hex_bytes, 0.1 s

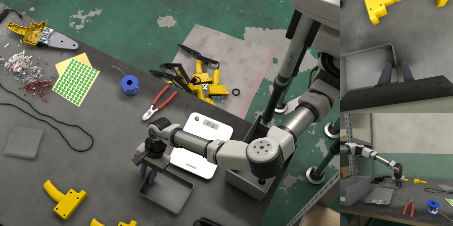R -140 1538 473, -25 86 -44, -87 1 50, 26. Camera 1561, -4 91 42, 100 4 0

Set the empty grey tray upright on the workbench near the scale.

80F7FC75B800800800664
